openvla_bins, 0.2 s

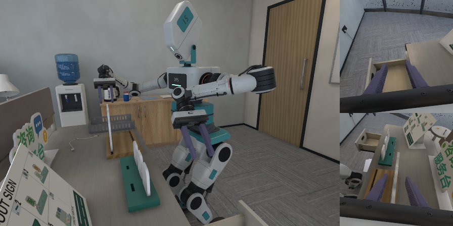R -377 -74 1142, 25 82 -51, -95 10 -30, 53. L 109 135 640, 25 80 -55, -95 9 -30, 54. Base. Camera 1208, -2 -97 -24

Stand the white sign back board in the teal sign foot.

128 128 128 128 128 128 107 156 133 103 128 128 128 108 128 128 128
